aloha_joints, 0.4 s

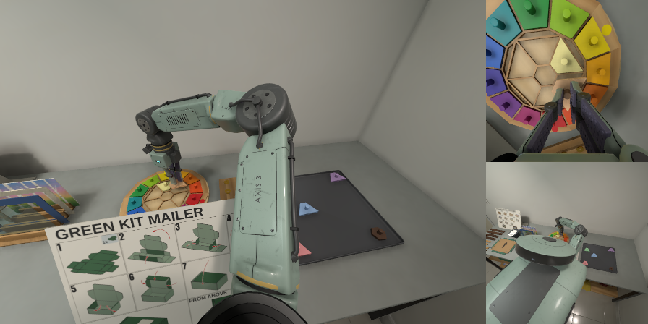R joints 6 122 -110 89 123 -73 173, 671 329 870, 0 0 -100, 99 -16 0, 10. Torso joints 604. Base. Camera 241 11 1343, 76 10 -64, 12 -99 0
[0.098, 2.122, -1.918, 1.562, 2.149, -1.282, 3.012, 0.09, 0.604, 0.000, 0.000, 0.000]

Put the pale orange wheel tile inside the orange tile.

[0.090, 2.089, -1.945, 1.578, 2.114, -1.244, 3.018, 0.00, 0.603, 0.000, 0.000, 0.000]
